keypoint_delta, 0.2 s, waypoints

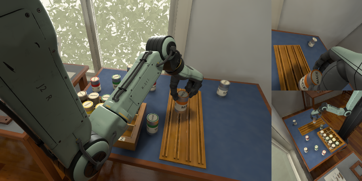R 174 445 539, 1 100 0, 92 -1 39, 42, tips 19 25 148, 30 86 149, 8 86 150, -14 52 67. Base. Camera 622, -2 61 79, 100 3 0

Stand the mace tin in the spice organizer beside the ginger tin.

R448490501511500506484501494t500510498i500496499m500493498r500500500 B500500500
